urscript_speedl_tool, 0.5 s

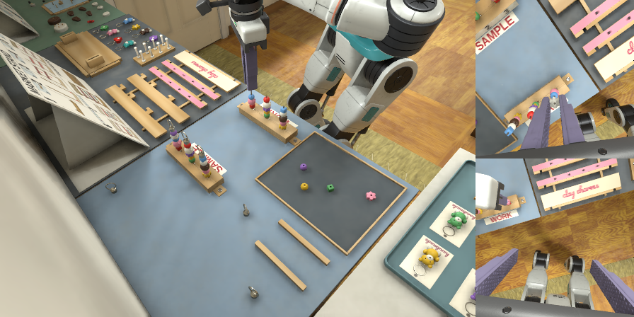R 35 303 824, 0 100 0, -30 0 95, 128. L -6 461 629, 0 100 0, -24 0 97, 16. Base. Camera 565, -6 77 64, 100 8 0

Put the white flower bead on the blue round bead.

speedl(in_tool([0.000, 0.000, 0.000, 0.00, 0.00, 0.00]), a=5) # right
rq_move(0) # right
speedl(in_tool([0.001, 0.000, 0.018, 0.00, 0.00, 0.00]), a=5) # left
rq_move(234) # left
set_base([0.000, 0.000, 0.000])
